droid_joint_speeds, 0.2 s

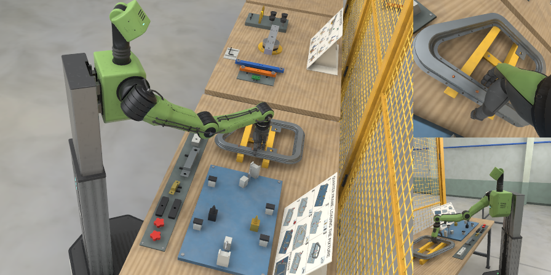R joints 52 -7 43 -88 -51, 632 -105 39, -23 -43 -87, 52 71 -48, 71, tips 15 4 125, 21 90 126, 4 90 125, -12 91 122. Torso joints 777. Base. Camera -248 -1467 1403, 32 70 -63, 93 -35 8

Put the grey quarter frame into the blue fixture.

[-0.03, 0.00, -0.08, 0.14, 0.04, 0.25, 0.000, 0.000, 0.000, 0.000, 0.000, 0.000, 0.000, 0.000, 0.000, 0.000, 0.000, 0.000, 0.000, 0.000, 0.000, 0.00]
